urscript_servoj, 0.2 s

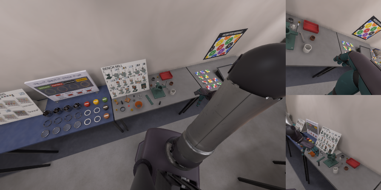R joints 7 22 -24 126 -87 -24 68, 451 -132 1146, 0 0 -100, 100 0 0, 96, tips 15 -12 123, 21 106 124, 4 106 125, -13 107 122, -28 104 102. Torso joints 899. Base. Camera 4 174 1769, 50 13 -85, 26 -97 0
servoj([0.1159, 0.3831, -0.4190, 2.1955, -1.5245, -0.4233, 1.1941])
rq_move(0)
set_thumb([0.015, -0.012, 0.123])
set_index([0.021, 0.106, 0.124])
set_middle([0.004, 0.106, 0.125])
set_ring([-0.013, 0.107, 0.122])
set_little([-0.028, 0.104, 0.102])
set_torso([0.899])
set_base([0.000, 0.000, 0.0000])

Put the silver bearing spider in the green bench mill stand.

servoj([0.1168, 0.3854, -0.4194, 2.1928, -1.5278, -0.4247, 1.1968])
set_base([0.024, -0.016, 0.0585])
